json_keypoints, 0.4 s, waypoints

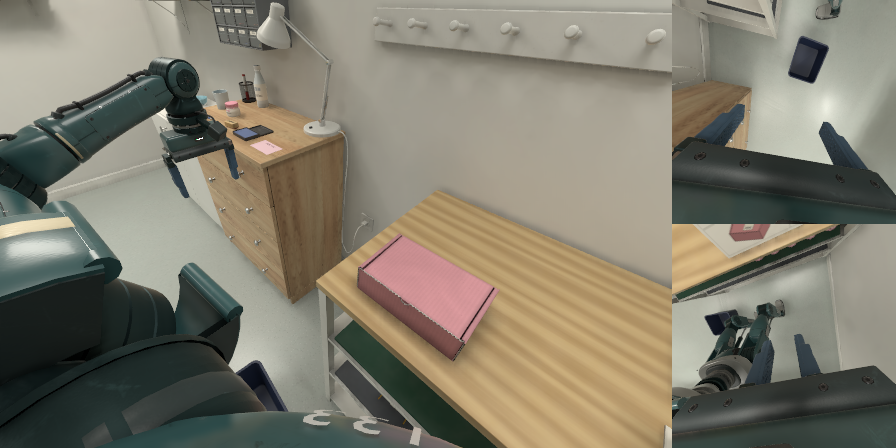R 137 -424 1160, 2 14 -99, -18 -97 -14, 30. L 321 600 1095, -1 -1 -100, -99 14 1, 105. Base. Head 39 40. Camera 95 54 1408, 59 48 -64, 63 -78 0
{"right": {"points": [134.5, -440.4, 1278.5, 141.3, -399.3, 1163.3, 132.1, -447.8, 1156.2]}, "left": {"points": [322.0, 601.1, 1214.7, 259.5, 608.9, 1095.0, 383.0, 591.8, 1094.4]}, "base": [0.0, 0.0, 0.000], "head": [0.681, 0.699]}

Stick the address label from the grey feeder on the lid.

{"right": {"points": [135.0, -440.3, 1278.5, 141.7, -399.2, 1163.2, 132.5, -447.7, 1156.2]}, "left": {"points": [322.4, 600.7, 1214.5, 259.8, 608.6, 1094.8, 383.3, 591.4, 1094.1]}, "base": [14.3, -18.9, -0.136], "head": [0.679, 0.699]}
